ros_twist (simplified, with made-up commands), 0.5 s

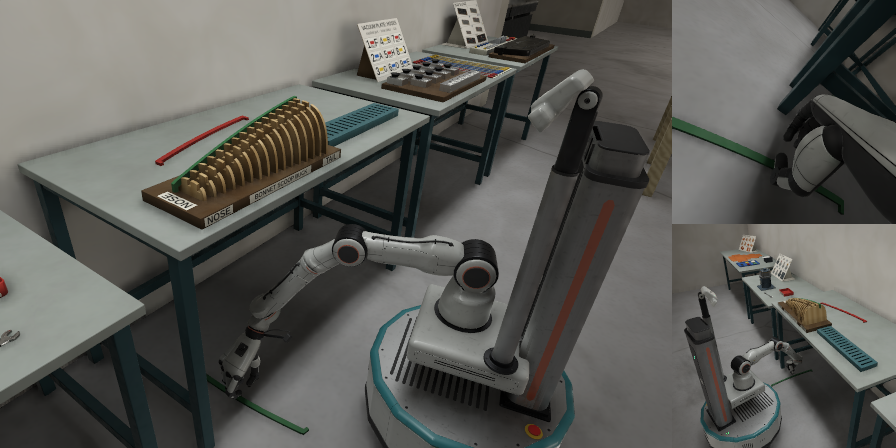R 693 242 76, 0 3 -100, 23 97 3, 13, tips 24 42 155, 25 92 156, 9 62 106, -14 58 94, -31 55 85. Base. Camera 95 1141 1381, 28 -81 -51, -93 -35 6

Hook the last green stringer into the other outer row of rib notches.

twist: {linear: {x: 0.000, y: 0.000, z: 0.001}, angular: {x: 0.00, y: 0.00, z: 0.00}}
gripper: {position: 0.014}
thumb: {thumb_x: 0.000, thumb_y: 0.000, thumb_z: 0.000}
index: {index_x: 0.000, index_y: 0.000, index_z: 0.000}
middle: {middle_x: 0.000, middle_y: 0.000, middle_z: 0.000}
ring: {ring_x: 0.000, ring_y: 0.000, ring_z: 0.000}
little: {little_x: 0.000, little_y: 0.000, little_z: 0.000}
cmd_vel: {linear: {x: 0.011, y: 0.000}, angular: {z: 0.003}}
